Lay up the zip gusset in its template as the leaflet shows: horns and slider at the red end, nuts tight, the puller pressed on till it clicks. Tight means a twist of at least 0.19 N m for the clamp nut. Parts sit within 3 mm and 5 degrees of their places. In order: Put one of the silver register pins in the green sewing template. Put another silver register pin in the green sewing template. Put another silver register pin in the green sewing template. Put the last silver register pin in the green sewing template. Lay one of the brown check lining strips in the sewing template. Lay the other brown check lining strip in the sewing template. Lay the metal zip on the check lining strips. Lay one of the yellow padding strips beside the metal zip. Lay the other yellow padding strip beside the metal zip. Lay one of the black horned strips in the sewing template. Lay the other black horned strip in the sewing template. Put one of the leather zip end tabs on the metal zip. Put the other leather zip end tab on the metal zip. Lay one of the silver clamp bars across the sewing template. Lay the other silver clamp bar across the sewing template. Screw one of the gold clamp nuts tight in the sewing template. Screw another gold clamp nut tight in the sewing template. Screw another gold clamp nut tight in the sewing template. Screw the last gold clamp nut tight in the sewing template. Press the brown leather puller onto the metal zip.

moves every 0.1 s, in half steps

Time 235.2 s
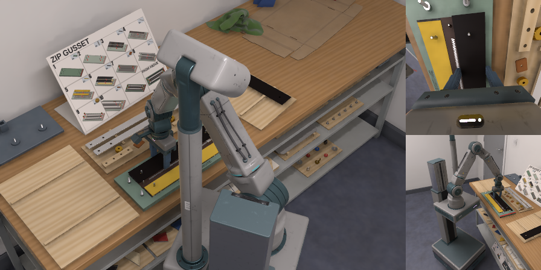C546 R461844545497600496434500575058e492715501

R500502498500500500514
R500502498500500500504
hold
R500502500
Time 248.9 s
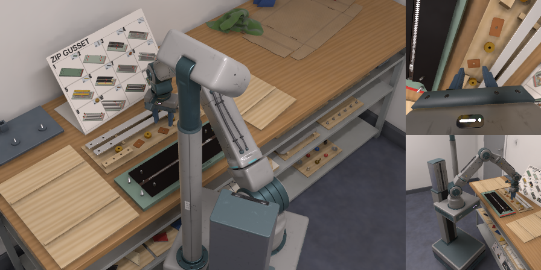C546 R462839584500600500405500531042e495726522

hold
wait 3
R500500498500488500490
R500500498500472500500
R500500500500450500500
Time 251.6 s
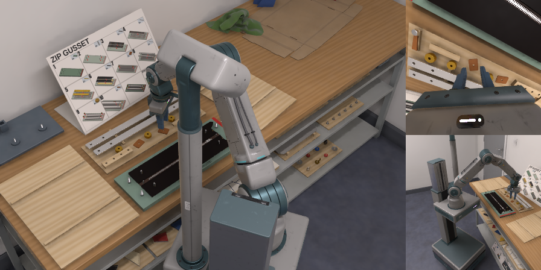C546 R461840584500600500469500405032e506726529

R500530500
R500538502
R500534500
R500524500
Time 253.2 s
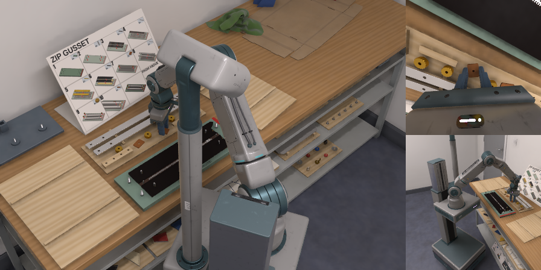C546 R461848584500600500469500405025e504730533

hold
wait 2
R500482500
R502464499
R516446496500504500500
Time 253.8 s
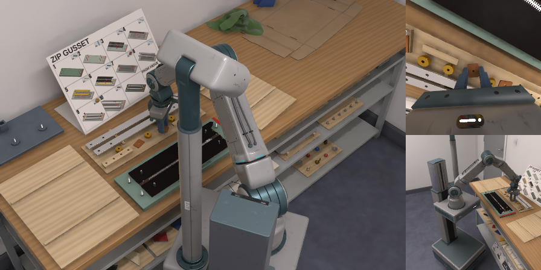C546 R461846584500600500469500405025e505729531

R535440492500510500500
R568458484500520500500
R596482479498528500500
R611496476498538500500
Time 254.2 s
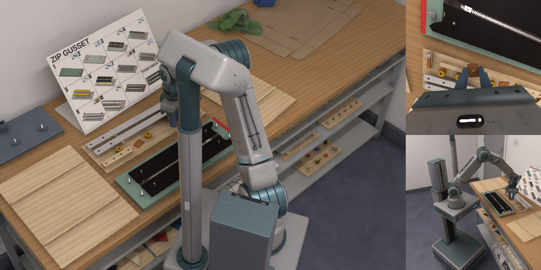C546 R475836581500600500456500410025e513720524

R615500475500546500500
R616500474500544500500
R609500476500536500500
R585508482498526500500
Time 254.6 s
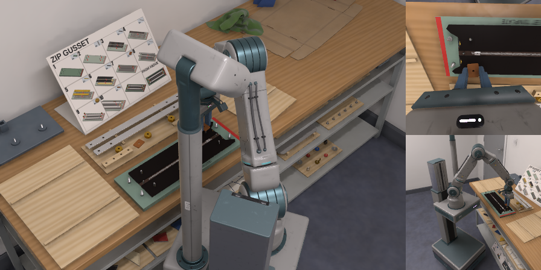C546 R500835576500600501430500429025e523713518

R557516487498516500500
R528522495500508500500
R509522498
R502514499
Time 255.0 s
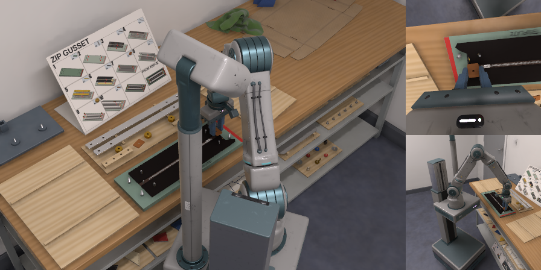C546 R507840574500600500424500435025e526713519

hold
R500500500
hold
hold
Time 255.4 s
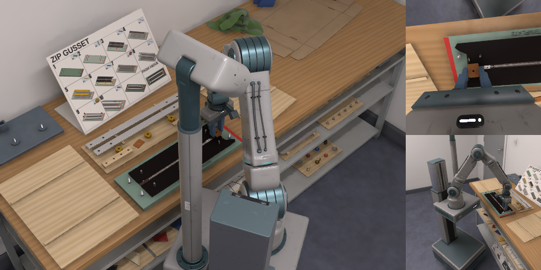C546 R507840574500600500424500435025e525714520

hold
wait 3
R500502500
R500504500
R500506500
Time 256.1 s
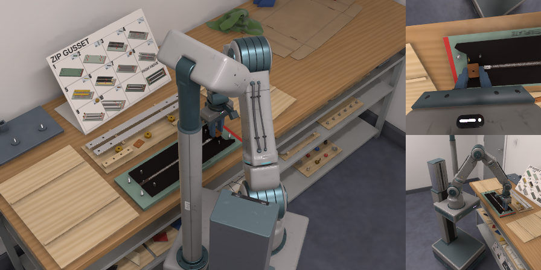C546 R507841574500600500424500434025e525714520

R500508500
R500510500
R500510500
R500508500
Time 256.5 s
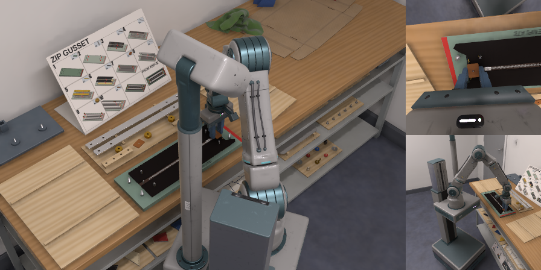C546 R507843574500600500424500434025e525715521

R500508500
R502508500
hold
R500500500
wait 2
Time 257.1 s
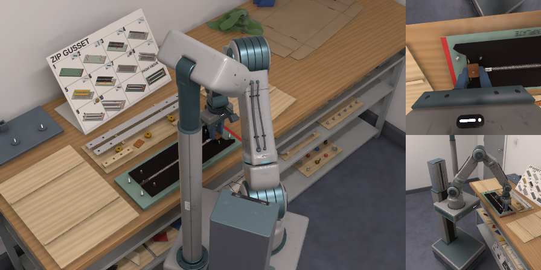C546 R507844574500600500424500434025e525715522

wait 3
R500500500500500500514
R500500500500500500505
hold
hold
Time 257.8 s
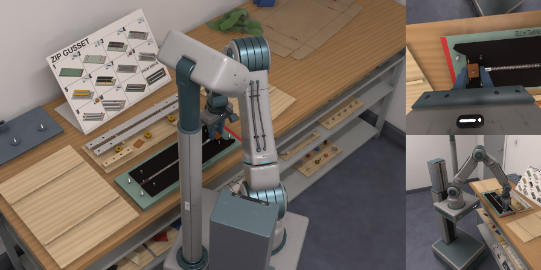C546 R507844574500600500424500434030e525715522

hold
hold
hold
R502484500
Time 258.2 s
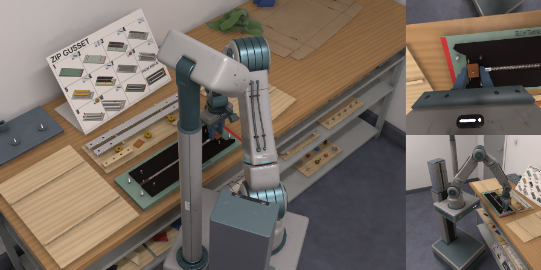C546 R507844574500600500424500434030e525715522

R500468500
R490460498500504500500
R474466496500512500505
R443480496500526500500
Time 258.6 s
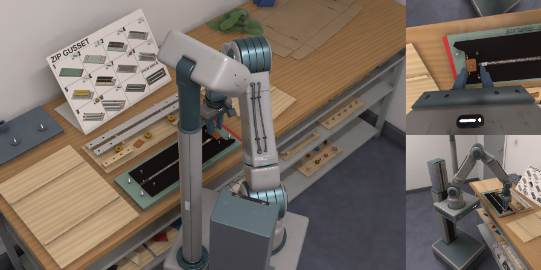C546 R505837574500600500422500438035e524712517

R417494494500540500497
R395500492500554500500
R385500490500566502500
R383498491500572502500
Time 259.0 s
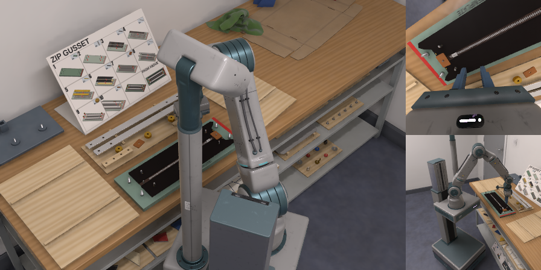C546 R483836572500600500404500473032e512714516

R383500491500574502500
R381500491500574502500
R383500489500572502500
R389502491502566500500
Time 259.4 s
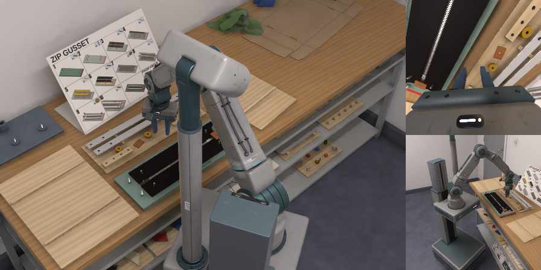C546 R461836570500600499402500521032e496720514

R399504493502554500500
R423512493500538502500
R453518497500524502500
R480512499
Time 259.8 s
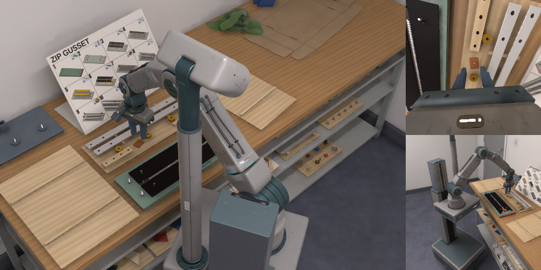C546 R441838568500600500417500556032e484726512

hold
R500498500
R500500500500500500500
R500500500
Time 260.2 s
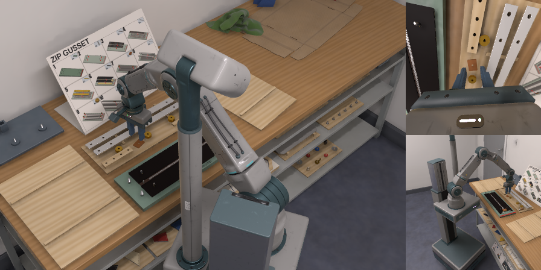C546 R440839568500600500417500556032e484727512

hold
hold
hold
hold
R504508501500496500500
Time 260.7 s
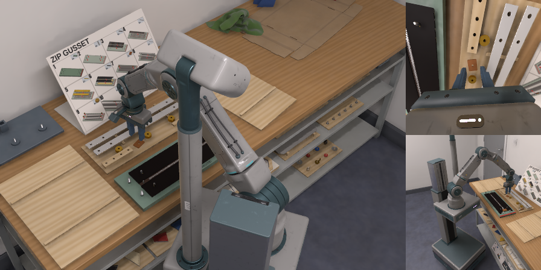C546 R440839568500600500417500556032e484727512

R508518500500494500500
R506530500500496500500
R502538500
R500534500
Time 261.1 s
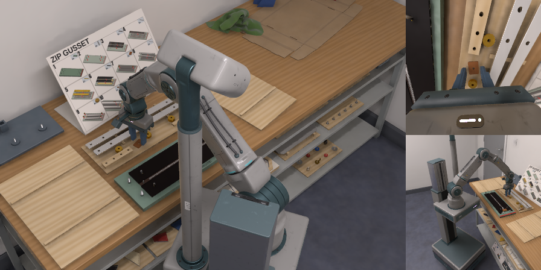C546 R441846568500600500416500554032e483729515

R500524500
hold
R500502500
R500500500500500500488
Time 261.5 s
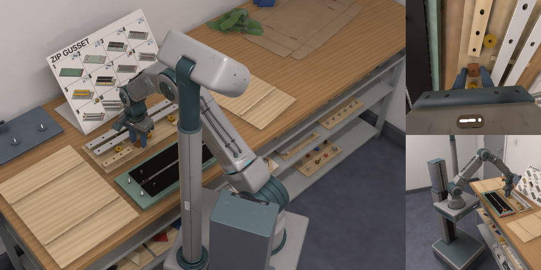C546 R441848568500600500416500554032e482730516

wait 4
R502498500500500500494
hold
hold
hold
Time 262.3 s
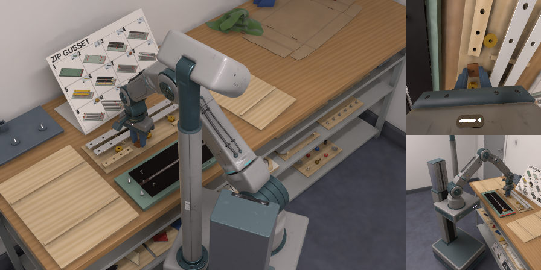C546 R441848568500600500416500554025e482730516

R500484500
R501464496500498500500
R502446484500488500500
R507440465500474500500
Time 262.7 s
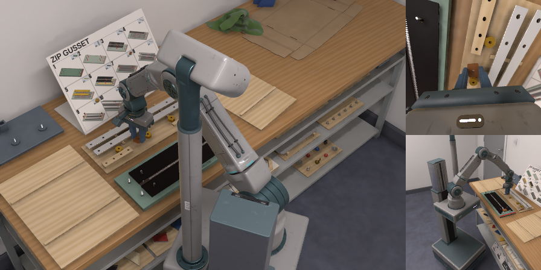C546 R441841567500600500414500551025e484726513

R510456435500450500500
R515480407500426500500
R517494391500410498500
R519498383500406498500
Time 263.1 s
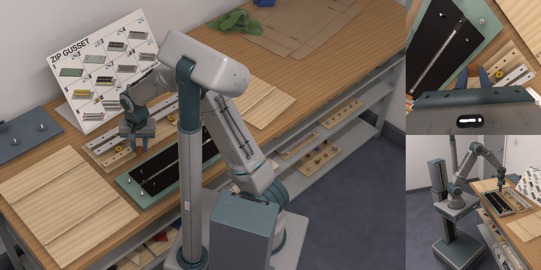C546 R445835545500600501400500492025e493716504

R519500383499406498500
R517502391499412498500
R513508417498434500500
R508514444500456500500
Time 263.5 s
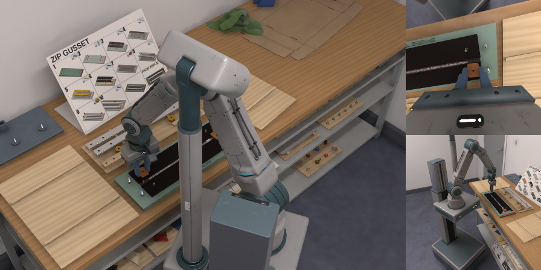C546 R448836524500600500421500439025e499710497

R505522472500478500500
R502524492
R500516500
hold
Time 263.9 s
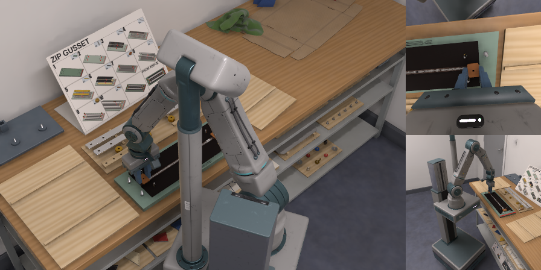C546 R449840522500600500425500434025e497711498

R500498500500500500500
hold
hold
R500500500
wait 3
R500502500
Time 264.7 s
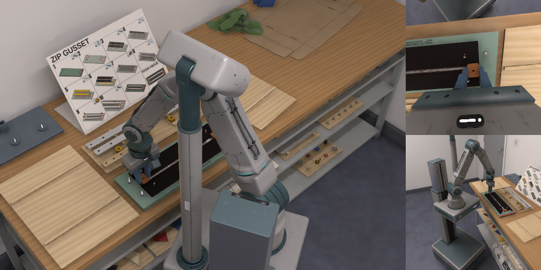C546 R449840522500600500425500434025e497711498

R500504498
R500506498
R500508498
R500510500
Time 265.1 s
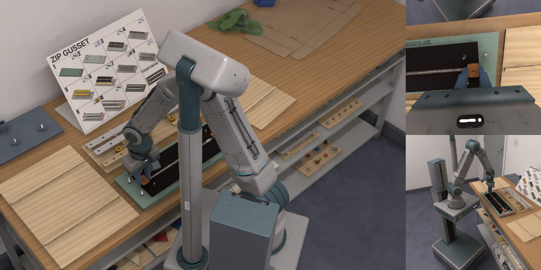C546 R449841522500600500425500434025e497711498

R500510500
R500510500
R502512500
R502510500
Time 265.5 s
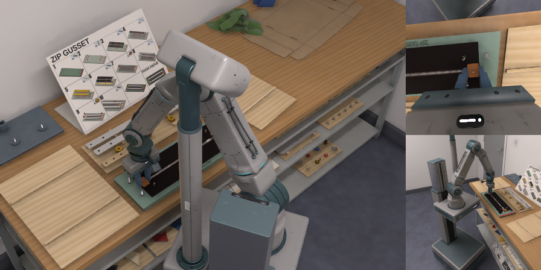C546 R449844522500600500425500434025e495713499

hold
R500500500
hold
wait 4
R500500500500500500514
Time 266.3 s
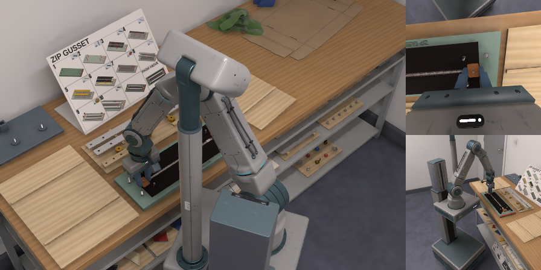C546 R449844522500600500425500434028e495713499

R500500500500500500505
hold
hold
hold
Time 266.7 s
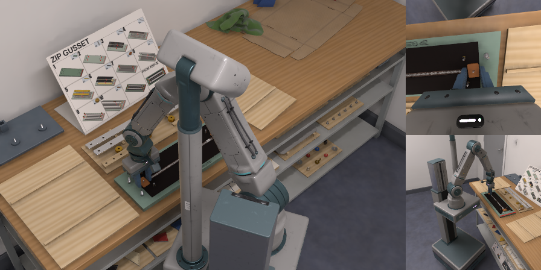C546 R449844522500600500425500434030e495713499

hold
hold
R500480498
R501464502500502500504
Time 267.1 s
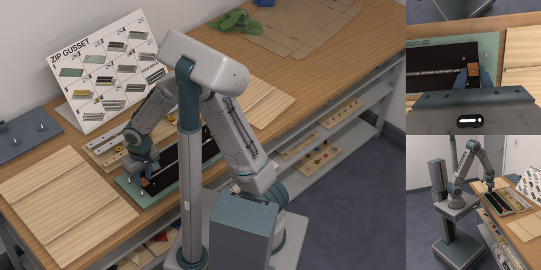C546 R448842522500600500425500434030e496712499

R500460515500510500500
R494468533500522500500
R488484565500548500497
R484494597500570500500
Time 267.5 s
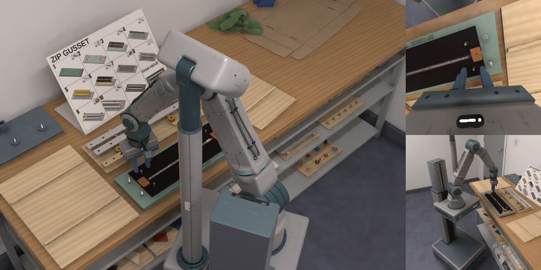C546 R447836533500600500410500457031e498711499

R479500616500586502500
R479500623500594502500
R479500623500596500500
R479500625500596500500
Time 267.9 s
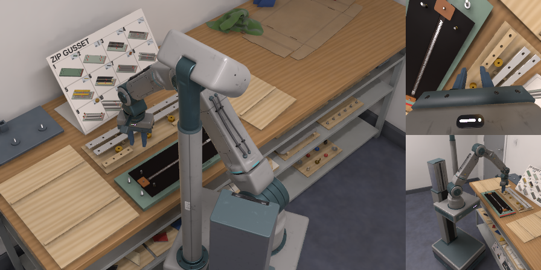C546 R441836559501600500403501526031e490720508

R478500620501592502500
R482498613501582502500
R487498585502560500500
R491500553500538500500
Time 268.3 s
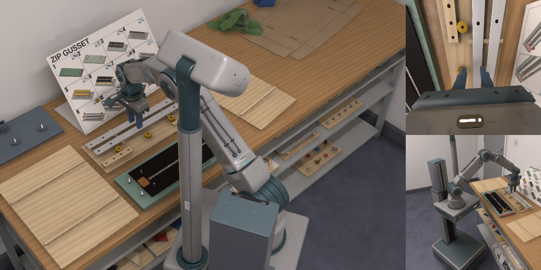C546 R438836581500600500431501572031e482731518

R494500523502518500500
hold
hold
hold
hold
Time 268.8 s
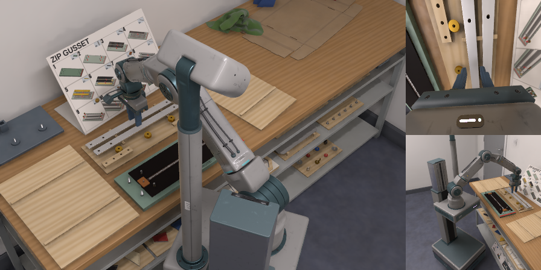C546 R437836583500600500434500575031e481733519

hold
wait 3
R500508500
R499520498
R499536498
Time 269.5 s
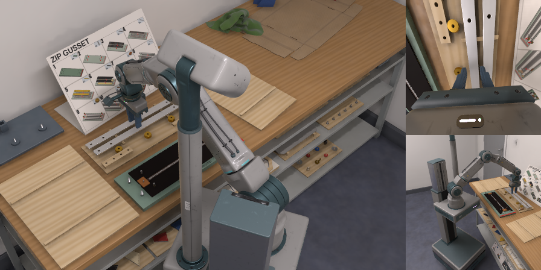C546 R437839582500600501434500575031e481734519

R500544500
R500538500
R500526498
hold
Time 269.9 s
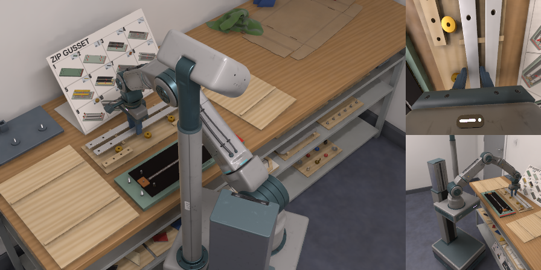C546 R437846582500600500434500575031e479738521

R500502500
R500500500500500500489
hold
hold
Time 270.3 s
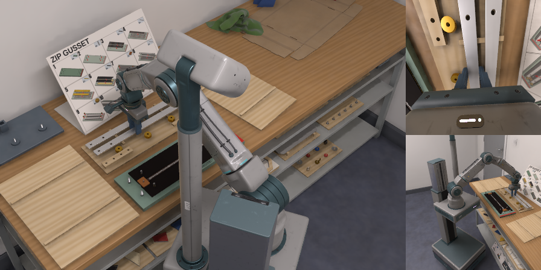C546 R437846582500600501434500575025e479738521

hold
hold
R502500500500500500494
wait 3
R500482500
R500462498
R506444493
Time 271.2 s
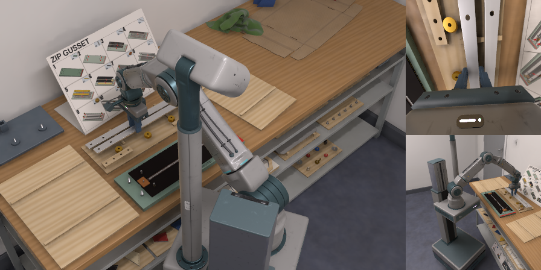C546 R437843582500600500434500575026e480736520

R515438483
R535456459
R555480436
R570496419
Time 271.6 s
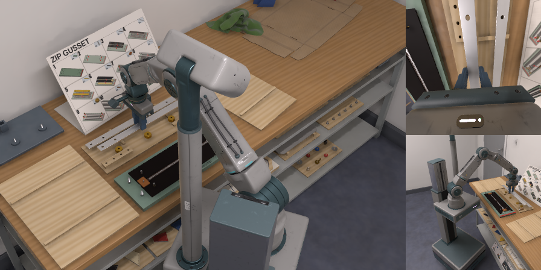C546 R444834574500600501434499575026e486725513

R578498410498500500500
R582500405
R580500405
R579500407
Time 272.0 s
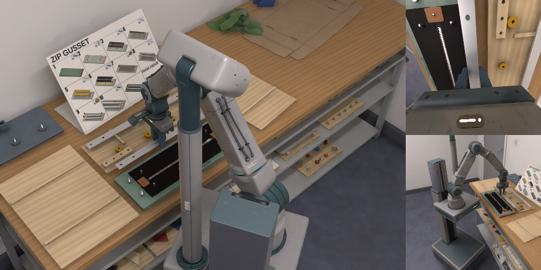C546 R462834554500600500434499575026e497712501

R576500410
R565504423
R547510444
R526520469
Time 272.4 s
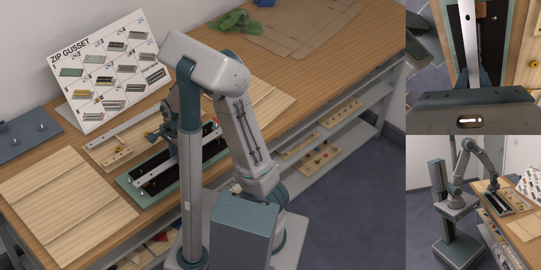C546 R476835537500600500434500576026e507706493

R511522488
R502514499
hold
hold
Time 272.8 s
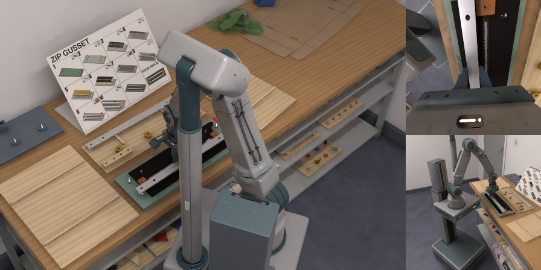C546 R477838536500600500434500575026e505706494

hold
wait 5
R500500500
R500504500
R500506500
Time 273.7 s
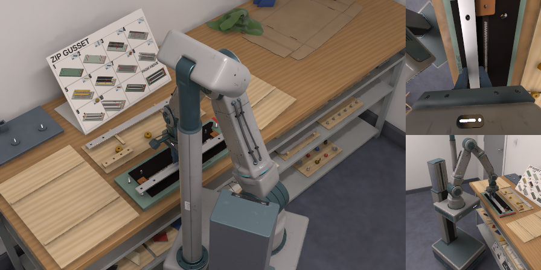C546 R477839536500600500434500575026e505707494

R500506500
R500508500
R500508500
R500508500
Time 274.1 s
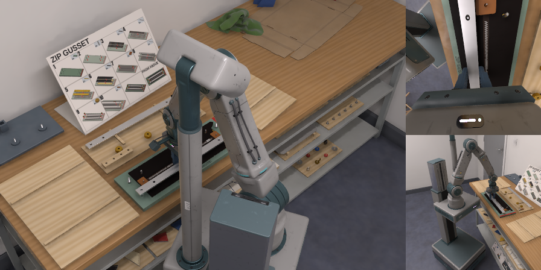C546 R477840536500600500434500576026e504707495

R502508499
R502508499
R500508500
R500508500
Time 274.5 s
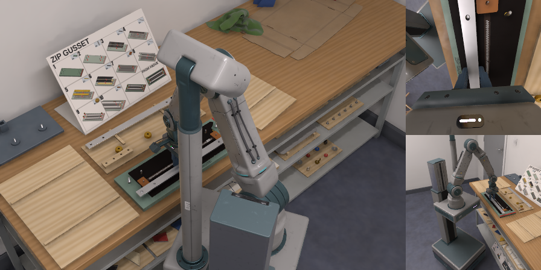C546 R477843536500600500434500576026e503708497

R500508500
R500506500
hold
R500502500
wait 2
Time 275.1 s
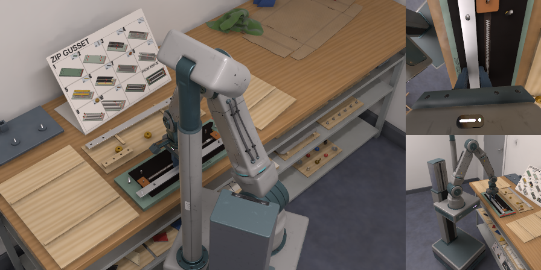C546 R477844536500600500434500576026e502709497

R500498500
hold
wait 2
R500500500500500500514
R500500500500500500504
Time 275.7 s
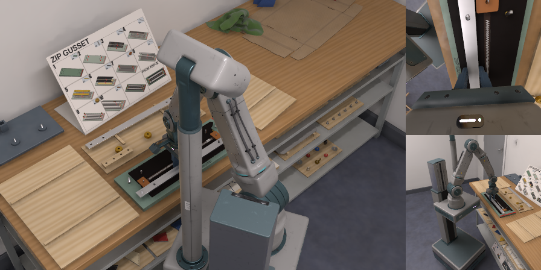C546 R477843536500600500435500576037e502709497

hold
hold
hold
hold
R502484500
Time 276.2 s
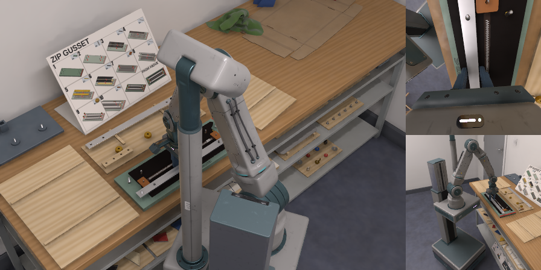C546 R477843536500600500434500576030e502709497

R500470500500500500505
R492464508
R480468522
R459480547500500500497
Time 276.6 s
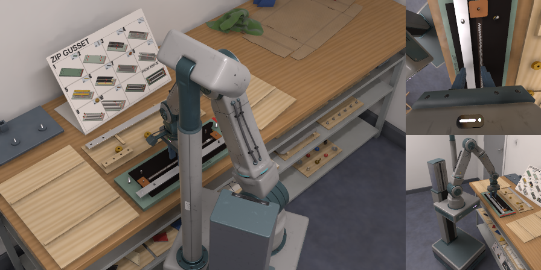C546 R475837538500600500434500576035e505707494

R441494570
R427500585
R422500590
R421498592
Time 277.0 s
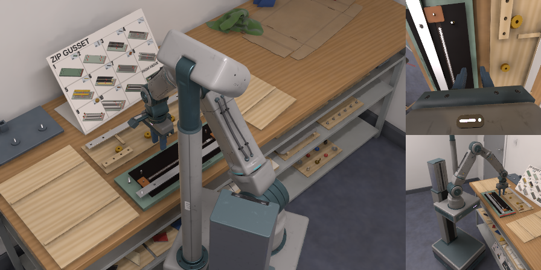C546 R458836558501600500434501575032e495714503

R421498592502502500500
R421500592
R419500591
R422500588
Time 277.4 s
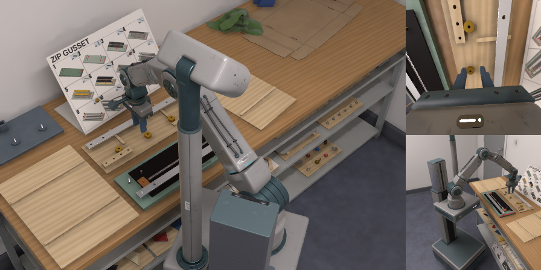C546 R442836575501600500435500576032e484728515

R430498581
R448498561
R467500539
R485500517
